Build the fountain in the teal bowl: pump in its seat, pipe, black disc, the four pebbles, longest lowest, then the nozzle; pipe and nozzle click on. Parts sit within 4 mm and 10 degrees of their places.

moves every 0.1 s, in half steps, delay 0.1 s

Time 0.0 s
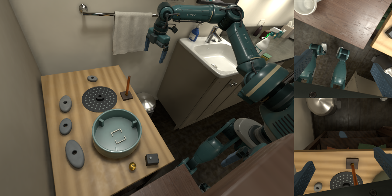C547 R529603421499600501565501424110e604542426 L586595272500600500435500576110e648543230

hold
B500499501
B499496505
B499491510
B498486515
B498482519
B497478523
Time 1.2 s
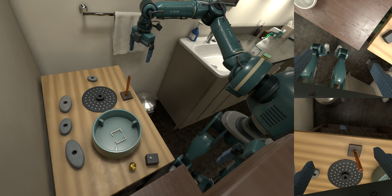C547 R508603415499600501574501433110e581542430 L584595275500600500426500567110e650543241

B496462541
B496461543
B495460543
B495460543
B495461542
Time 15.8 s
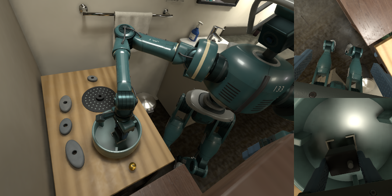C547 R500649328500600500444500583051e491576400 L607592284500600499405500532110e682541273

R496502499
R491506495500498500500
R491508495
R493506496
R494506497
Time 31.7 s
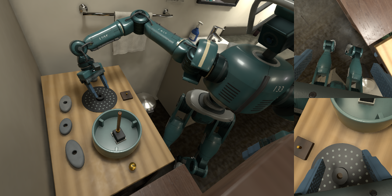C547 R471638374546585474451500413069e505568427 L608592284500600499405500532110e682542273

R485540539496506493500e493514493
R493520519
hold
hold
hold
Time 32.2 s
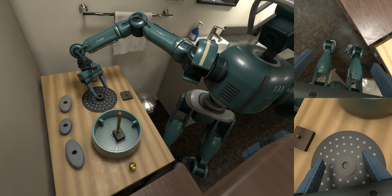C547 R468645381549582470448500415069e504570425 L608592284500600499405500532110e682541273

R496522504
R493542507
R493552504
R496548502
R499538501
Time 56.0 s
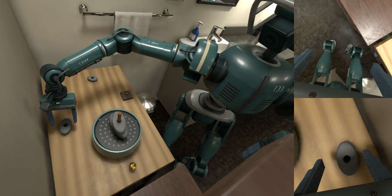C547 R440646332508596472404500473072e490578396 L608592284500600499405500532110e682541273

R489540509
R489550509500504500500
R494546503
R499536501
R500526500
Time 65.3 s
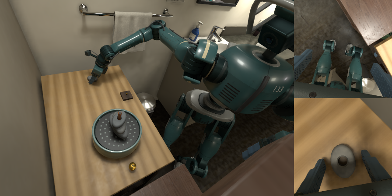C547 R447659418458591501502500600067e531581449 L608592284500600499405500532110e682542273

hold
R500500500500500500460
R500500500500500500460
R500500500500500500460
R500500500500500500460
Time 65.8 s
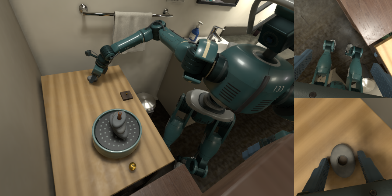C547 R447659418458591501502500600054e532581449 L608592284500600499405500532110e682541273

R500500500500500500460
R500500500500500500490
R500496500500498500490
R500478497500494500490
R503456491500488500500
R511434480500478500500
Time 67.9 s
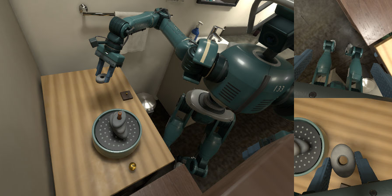C547 R474610367476591466418500557043e530566448 L608592284500600499405500532110e682541273

R549480417497464500500
R550484415497464500500
R550492415500462500500
R550498415500462500500
R549504417500464500500
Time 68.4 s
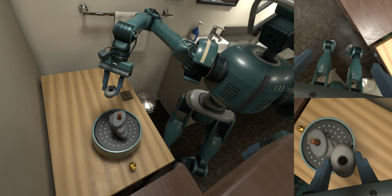C547 R485606347487591460405500530043e517567439 L608592284500600499405500532110e682541273

R548508421500466500500
R538510437499472499500
R524508457499480499500
R514504480
Re496508496
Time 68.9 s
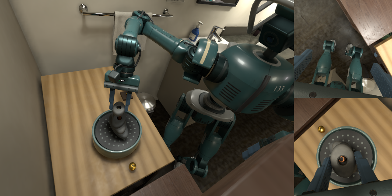C547 R496608329499591458400500502043e504568426 L608592284500600499405500532110e682541273

hold
hold
R501504501
R503508503
R503510503
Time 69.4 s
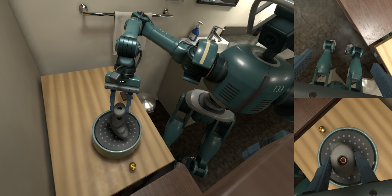C547 R496609329499591458400500502043e504569425 L608592284500600499405500532110e682541273

R503510503
R501512501
R500516500
R500522500
R500526500
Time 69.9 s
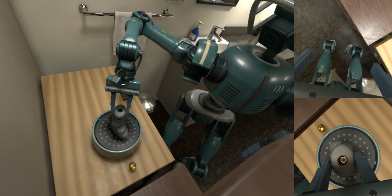C547 R497613329499591458400500502043e504569426 L608592284500600499405500532110e682541273

R500530500
R500530500
R501526501
R501520501
R500512500
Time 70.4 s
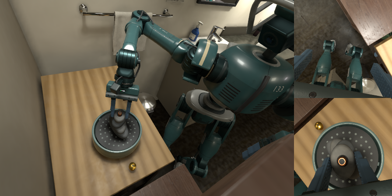C547 R497620329499591458400500503043e505568426 L608592284500600499405500532110e682541273

hold
hold
R500502500500500500518
R500496500
R500476506501498501500
R503454506503496500500
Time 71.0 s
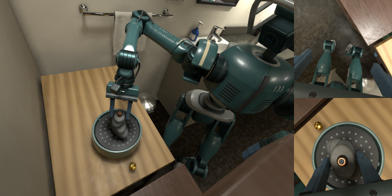C547 R497620329499591458400500503049e505568427 L608592284500600499405500532110e682542273

R509444476506492500500
R517450439508488500500
R528488416508488500500
R539528413507488501500
R545562424507488501500
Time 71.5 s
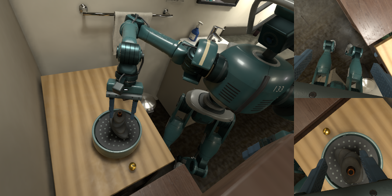C547 R499609322502592462400500496061e497570414 L608592284500600499405500532110e682541273

R547578437507488501500
R547590445507488501500
R546592449507488501500
R543592450507488501500e491536420
R537586452507488501500e497534422
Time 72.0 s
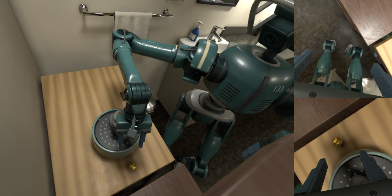C547 R512630303505595470401500484061e489579391 L608592284500600499405500532110e682541273

R529568461506490503500e500526436
R521550473504492501500
R510524484
hold
hold
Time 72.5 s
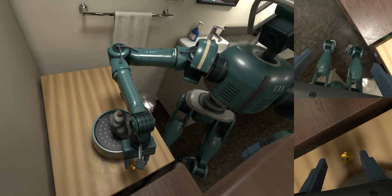C547 R518646294506597475403500477061e489585377 L608592284500600499405500532110e682541273

hold
R494522506500500500495
R490542507
R490552507
R494548503
R499538501
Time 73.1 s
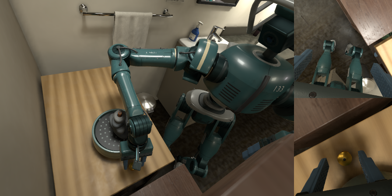C547 R517653295506597475403500476056e489587378 L608592284500600499405500532110e682541273

R500528500
R499514501
hold
hold
R500500500
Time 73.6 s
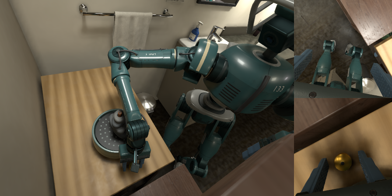C547 R517659295506597475403500476056e490589378 L608592284500600499405500532110e682541273

R500500500500500500460
R500500500500500500460
R500500500500500500460
R500500500500500500460
R500500500500500500464
hold
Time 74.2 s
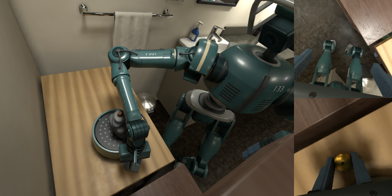C547 R517659295506597475403500476029e490589378 L608592284500600499405500532110e682541273

R500496500
R500476500
R499452504
R497426511
R495406520
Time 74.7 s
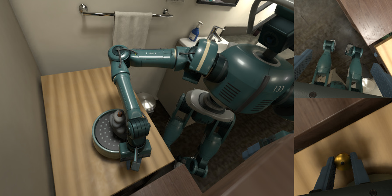C547 R516654296506597475403500477028e489587379 L608592284500600499405500532110e682541273

R492400528
R490402537
R484406543
R481406549
R477412553
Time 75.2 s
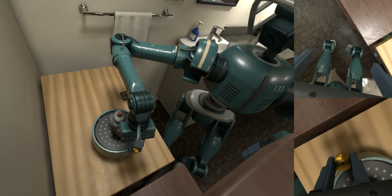C547 R514630303506596474403500477028e489579389 L608592284500600499405500532110e682541273

R473418557
R463426564
R456438572
R449460573
R446480571e530492570
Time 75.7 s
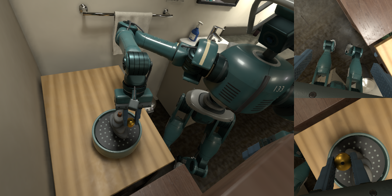C547 R506609319506596474403500476028e493572406 L608592284500600500405500532110e682541273

R455498556e528496557
R468506539
R481510523
R488506513
hold
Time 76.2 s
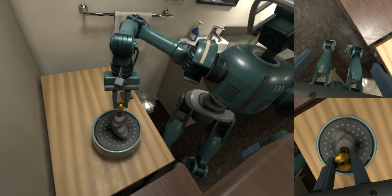C547 R497608332507596475403500476028e499570419 L608592284500600499405500532110e682541273

R499500501
hold
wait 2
R503502491
R504504484
R504504482
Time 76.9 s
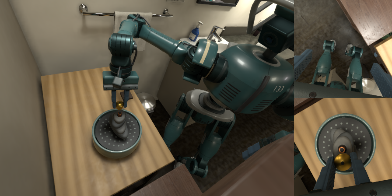C547 R496608333506597475403500476028e499570419 L608592284500600499405500532110e682541273

R503504486
R503504491
R503506494
R501512496
R501520499
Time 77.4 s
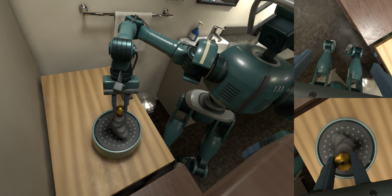C547 R497610329506597475403500476028e498571416 L608592284500600499405500532110e682541273

R500524500
R499524501
R500528500
R500534500
R500526500
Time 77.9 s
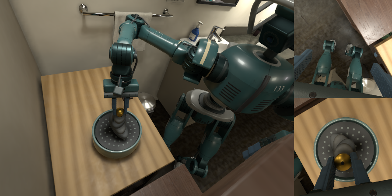C547 R497614329506596474403500477028e498570417 L608592284500600499405500532110e682541273

hold
hold
hold
R500514500
R499502501
R500498500
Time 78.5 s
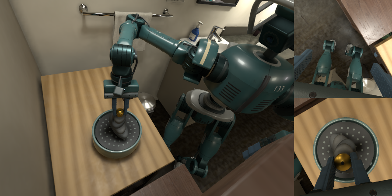C547 R497614329506596473403499477028e498570417 L608592284500600499405500532110e682541273

R500496500
hold
hold
hold
R500498500500500500524
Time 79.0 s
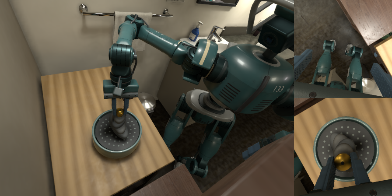C547 R497614329506597475403500476028e498570417 L608592284500600499405500532110e682541273

hold
R500498500
hold
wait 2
R499498501
R497480509
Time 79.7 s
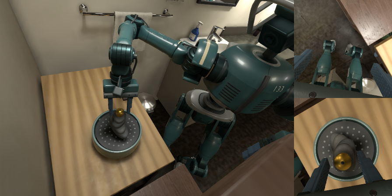C547 R497613329506597475403500476052e498570417 L608592284500600499405500532110e682541273

R496460521
R494450547
R490452574e537500557
R489466595e553504572
R491482602
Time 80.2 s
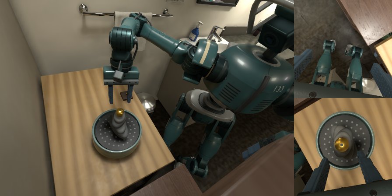C547 R496604338506597475403500477052e502570424 L608592284500600500405500532110e682541273

R491496602
R492504598
R493504579
R496502554
R498502526e517510514
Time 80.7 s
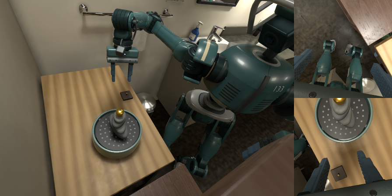C547 R494602361506596474403500477052e520571442 L608592284500600500405500532110e682541273

hold
hold
hold
R499500501
hold
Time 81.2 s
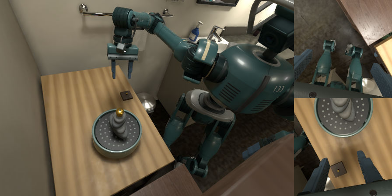C547 R494602366506597475403500476052e522572444 L608592284500600499405500532110e682541273

hold
hold
hold
hold
hold
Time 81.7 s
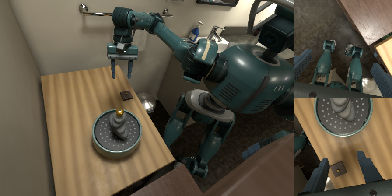C547 R493602366506597475403500476052e522572444 L608592284500600499405500532110e682541273

hold
hold
hold
hold
hold
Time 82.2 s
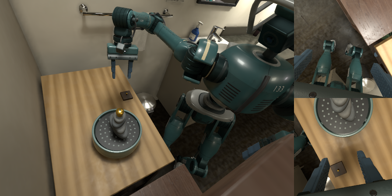C547 R493602366506597475403500476052e522572444 L608592284500600499405500532110e682541273

done
